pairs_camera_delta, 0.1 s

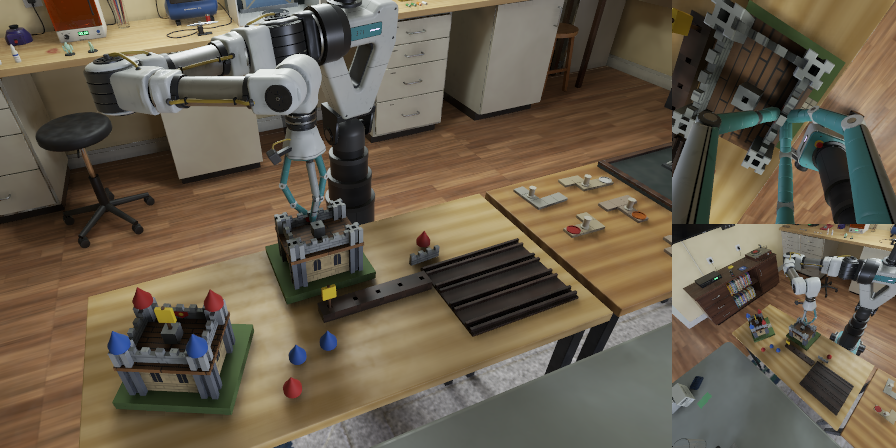R -54 -21 1012, 6 83 56, -35 -51 79, 4, tips 0 -11 199, 5 5 198, -4 5 198. Base. Camera 720, -4 -79 -61

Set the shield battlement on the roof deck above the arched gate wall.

position x=+0 y=+0 z=+0 grip=-4 thumb thumb_x=+0 thumb_y=+4 thumb_z=-1 index index_x=-3 index_y=-2 index_z=-1 middle middle_x=+3 middle_y=-2 middle_z=+0 | base forward=+0 left=+0 turn_left=+0.0
